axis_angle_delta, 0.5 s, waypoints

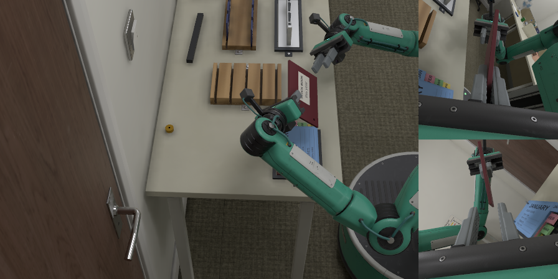R 432 -51 165, 37 92 16, 70 -16 -69, 27. L 511 108 209, -42 -87 -27, -72 15 68, 6. Base. Camera 606 1166 1345, 8 -62 -78, -100 -6 -5

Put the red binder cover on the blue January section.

right position: 0.0 0.0 0.0; rotation: 0.32 0.91 -0.26 0.2
left position: -0.4 0.4 -0.1; rotation: -0.42 0.85 -0.33 0.9; gripper: 0.0
base: 0.0 0.0 0.0
